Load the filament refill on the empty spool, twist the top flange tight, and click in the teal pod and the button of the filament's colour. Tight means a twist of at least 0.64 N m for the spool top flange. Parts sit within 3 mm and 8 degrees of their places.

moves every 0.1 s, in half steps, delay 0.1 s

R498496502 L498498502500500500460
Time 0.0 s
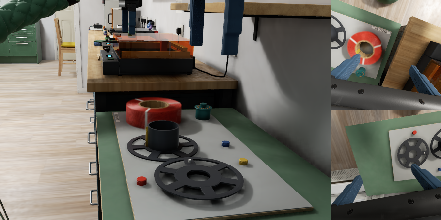C516 R518515382500600500471500596110e422498308 L471522554500600500471500596110e394487652

L500504496500490500460
L505514488500474500460
L511526479500454500479
L516534473500438500500e530492478
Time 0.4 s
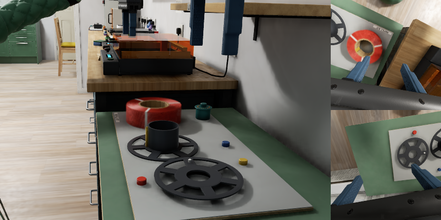C516 R518515382500600500471500596110e422498309 L472525551500600500455500589066e396487650

L518542467500428500500e534490474
L518542467500426498500e534492474
L520544467500424498500e536494472
R496496502 L520542467498424498500e536494472
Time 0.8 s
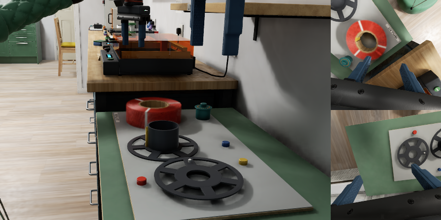C516 R518515382500600500471500596110e422498309 L477536543500600501413500549066e401484646

L520542467498424500500e538494469
L520544467500422500500e540496469
L518542467500424500500e540496467
L518542465500424498500e541494465
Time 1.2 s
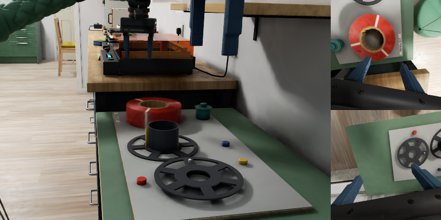C516 R518515382500600500471500596110e422498309 L481544537499600500400499503066e408482640

L518542467500426498500e539496465
L520542467500426498500e541498463
L520542467498424500500e541498461
L520542465498424500500e541496459
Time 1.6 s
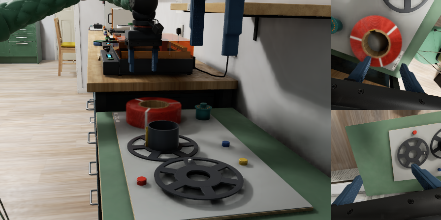C516 R518515382500600500471500596110e422498309 L486555529499600500416499445066e414480633

L520542467500424500500
L518544467500424498500
L518544467500424498500
L520544467500424500500e541500455
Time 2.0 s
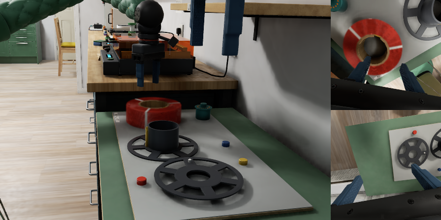C516 R518515382500600500471500596110e422498309 L491565522500600500457500410066e421479625

L518542469500426500500e539498453
L516544471500426498500e539502453
L511542479500444498500e533508464
L505534490500470500500
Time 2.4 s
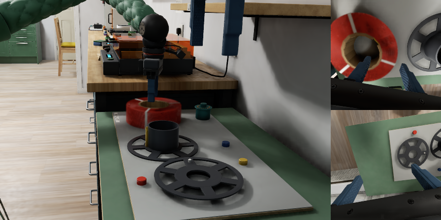C516 R518515382500600500471500596110e422498309 L494573517500600500497500400066e427478617

L500524500
hold
hold
hold
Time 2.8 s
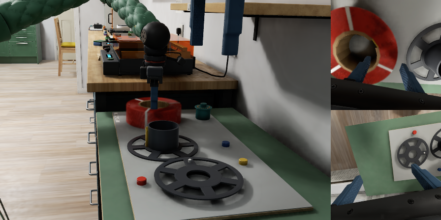C516 R518515382500600500471500596110e422498309 L494576517500600500502500400066e428479616

hold
hold
L496496502
hold
hold
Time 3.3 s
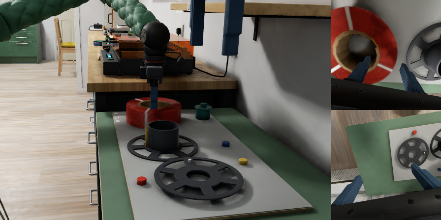C516 R518515382500600500471500596110e422498309 L494576517500600500502500400066e428479616

hold
L498508502498498498500
L498520502
L498526502
L500522502
